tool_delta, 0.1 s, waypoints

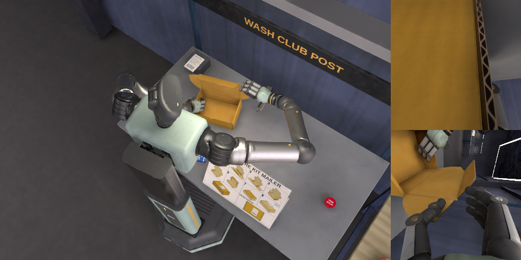R 83 1619 1017, -82 20 53, -22 -97 2, 40, tips 0 -30 145, 23 26 146, 0 28 147, -23 28 146. L -184 1831 1081, 25 74 62, -93 0 37, 13, tips 0 20 146, 23 -12 144, 0 -10 142, -23 -10 141. Base. Camera 1864, -10 89 44, 99 11 0

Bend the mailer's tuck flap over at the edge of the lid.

R499496482499500498499t500500499i500499500m500500500r500500500 L497501502501497501527t500511499i500485502m500480505r500479506 B500500500
